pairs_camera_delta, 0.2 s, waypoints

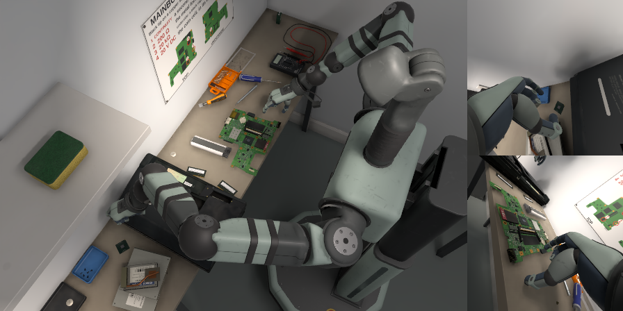R 148 -163 1434, -22 52 82, -96 4 -29, 43, tips 13 1 104, 13 77 105, 5 37 62, -9 33 56. L -310 178 1160, 4 49 87, 99 -17 4, 29, tips 13 -10 91, 13 -68 91, 5 -37 63, -8 -34 55. Base. Camera 1971, -4 -49 -87

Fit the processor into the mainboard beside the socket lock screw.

R: position x=+0 y=+0 z=+0 grip=-1 thumb thumb_x=+0 thumb_y=+0 thumb_z=+0 index index_x=+0 index_y=+0 index_z=+0 middle middle_x=+0 middle_y=+0 middle_z=+0 ring ring_x=+0 ring_y=+0 ring_z=+0 | L: position x=-36 y=+41 z=-11 rotation rx=-0.6 ry=-7.5 rz=-13.6 grip=+1 thumb thumb_x=+0 thumb_y=+1 thumb_z=-1 index index_x=+0 index_y=+0 index_z=+0 middle middle_x=+0 middle_y=-1 middle_z=+0 ring ring_x=+0 ring_y=+0 ring_z=+0 | base forward=+0 left=+0 turn_left=+0.0
